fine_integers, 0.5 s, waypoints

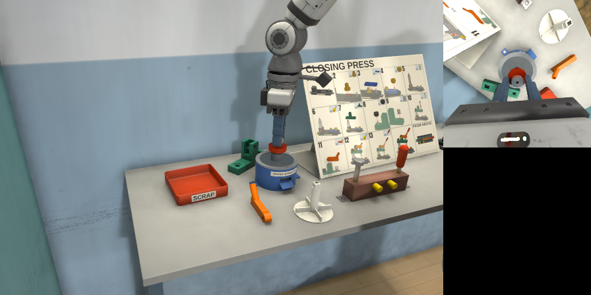R 523 12 116, 1 0 -100, -28 96 0, 32. Camera 229 680 408, 51 -76 -40, -83 -56 0
52263,1215,11603,-4512,31032,34,3237

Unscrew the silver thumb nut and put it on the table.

52261,1213,11606,-4577,31025,36,37
